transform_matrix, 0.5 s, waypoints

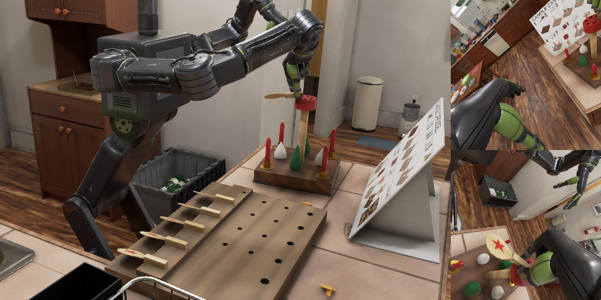R 499 15 259, 15 15 -98, -56 83 4, 3, tips 15 33 124, 17 57 126, 6 45 63, -10 43 56, -22 42 51. L 340 341 321, 0 0 -100, -100 0 0, 96, tips 15 12 123, 21 -106 124, 4 -106 125, -13 -107 122, -28 -104 102. Base. Camera 813 -1186 563, -37 85 -37, 91 41 3
right matrix: -0.816 -0.558 0.151 0.499 -0.539 0.829 0.147 0.015 -0.207 0.039 -0.978 0.259; gripper: 0.003; thumb: 0.015 0.033 0.124; index: 0.017 0.057 0.126; middle: 0.006 0.045 0.063; ring: -0.010 0.043 0.056; little: -0.022 0.042 0.051
left matrix: 0.001 -1.000 -0.003 0.340 -1.000 -0.001 -0.001 0.341 0.001 0.003 -1.000 0.321; gripper: 0.096; thumb: 0.015 0.012 0.123; index: 0.021 -0.106 0.124; middle: 0.004 -0.106 0.125; ring: -0.013 -0.107 0.122; little: -0.028 -0.104 0.102
base: 0.000 0.000 0.000

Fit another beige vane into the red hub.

right matrix: -0.815 -0.555 0.165 0.499 -0.538 0.831 0.138 0.014 -0.214 0.024 -0.977 0.259; gripper: 0.015; thumb: 0.015 0.026 0.124; index: 0.015 0.068 0.125; middle: 0.006 0.044 0.068; ring: -0.010 0.041 0.062; little: -0.021 0.040 0.056
left matrix: 0.001 -1.000 -0.004 0.340 -1.000 -0.001 0.002 0.340 -0.002 0.004 -1.000 0.321
